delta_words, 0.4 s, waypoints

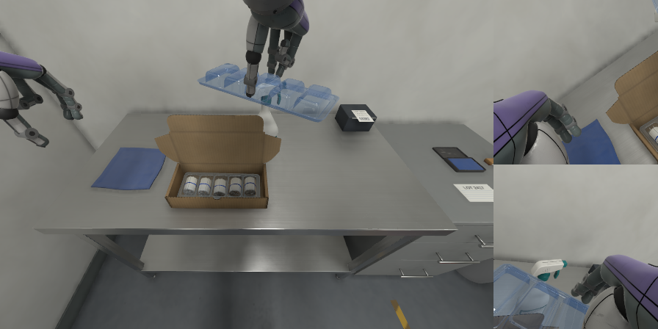R 31 132 333, -10 98 15, 56 -7 83, 72, tips 15 5 125, 24 93 128, 6 91 125, -10 43 56. L -320 178 259, 0 100 0, 0 0 -100, 59, tips 15 -9 124, 23 -83 125, 6 -84 125, -10 -40 66. Base. Head 0 47. Camera 498, 0 73 68, 100 0 0

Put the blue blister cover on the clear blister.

R left 60 down 11 near 25 ccw 18 close 15t500510500i499503499m501493500r500500500 L right 0t500499500i500500500m500500500r500500500 B500500500
